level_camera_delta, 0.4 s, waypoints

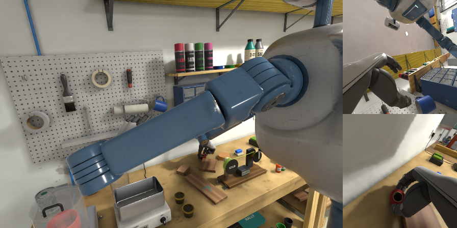R 211 749 1334, -22 95 24, 73 0 68, 56, tips 22 25 177, 33 102 178, 9 103 179, -14 57 94, -31 55 85. L -164 298 938, 38 -20 91, -58 71 40, 103, tips 21 -5 177, 34 -128 178, 9 -129 178, -14 -57 94, -30 -56 84. Camera 1677, -2 27 96, 100 7 0

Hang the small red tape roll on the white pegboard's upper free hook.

R500500500500500500484t501511498i500495499m500493498r500501497l501501496 L500500500500500500501t500500500i500500500m500500500r500500500l500500500
